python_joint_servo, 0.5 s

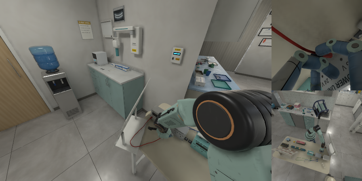R joints -13 24 115 -48 27 96, 475 37 883, 28 -25 -93, 70 -61 37, 14, tips 0 28 100, 8 1 127, -8 1 127. Torso joints 250. Base. Camera 64 217 1521, 85 7 -52, 8 -100 0
arm.servo_j([-0.227, 0.413, 2.014, -0.832, 0.474, 1.678])
arm.gripper.move(0.014)
arm.move_thumb(0.000, 0.028, 0.100)
arm.move_index(0.008, 0.001, 0.127)
arm.move_middle(-0.008, 0.001, 0.127)
torso.move(0.250)
base.move(0.000, 0.000, 0.000)

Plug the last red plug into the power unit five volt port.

arm.servo_j([-0.216, 0.405, 2.041, -0.957, 0.441, 1.735])
arm.gripper.move(0.000)
arm.move_index(-0.002, 0.000, 0.119)
arm.move_middle(0.002, 0.001, 0.120)
